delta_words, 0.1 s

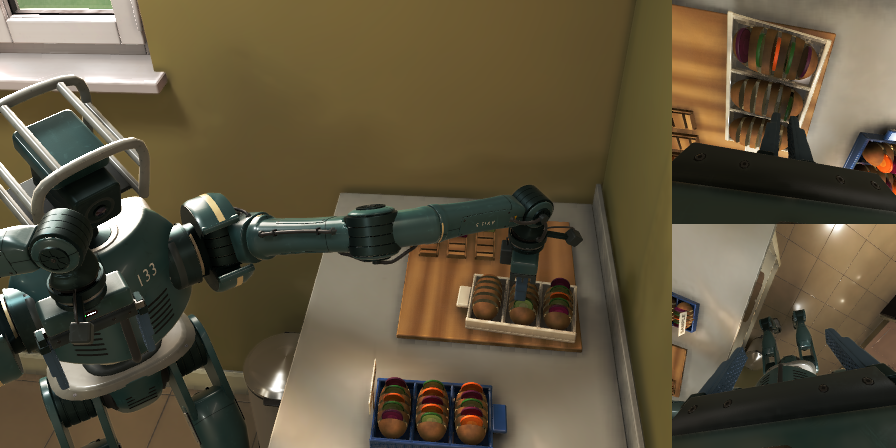R -364 759 701, 0 100 0, -86 0 -50, 110. L 290 1040 1088, 0 100 2, -25 2 -97, 12. Base. Camera 1136, -4 62 79, 100 7 0

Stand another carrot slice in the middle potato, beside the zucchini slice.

R right 0 L left 20 up 10 away 34 ccw 1 B500500500
